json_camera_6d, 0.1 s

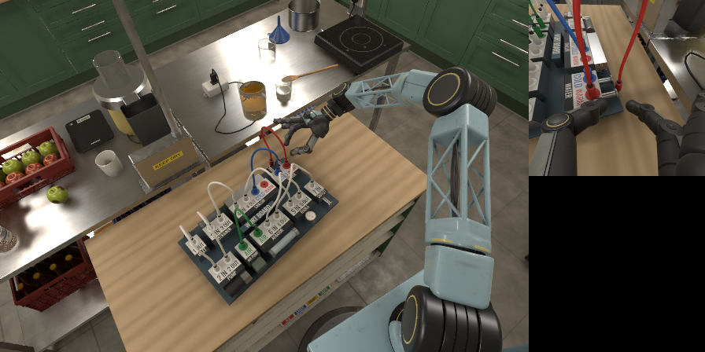R 107 -118 1269, -70 62 36, -40 -76 52, 29, tips 0 -27 176, 30 123 159, 0 25 178, -30 121 160. Base. Camera 1087, -7 -55 -83
{"arm": {"position": [0.107, -0.118, 1.269], "rotation": [-0.591, -0.217, -0.777, -0.401, -0.756, 0.516], "gripper": 0.029, "thumb": [0.000, -0.027, 0.176], "index": [0.030, 0.123, 0.159], "middle": [0.000, 0.025, 0.178], "ring": [-0.030, 0.121, 0.160]}, "base": [0.000, 0.000, 0.000]}

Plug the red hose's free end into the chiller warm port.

{"arm": {"position": [0.100, -0.133, 1.279], "rotation": [-0.771, -0.185, -0.609, -0.231, -0.810, 0.538], "gripper": 0.030, "thumb": [0.000, -0.027, 0.175], "index": [0.030, 0.125, 0.157], "middle": [0.000, 0.026, 0.178], "ring": [-0.030, 0.124, 0.157]}, "base": [0.000, 0.000, 0.000]}
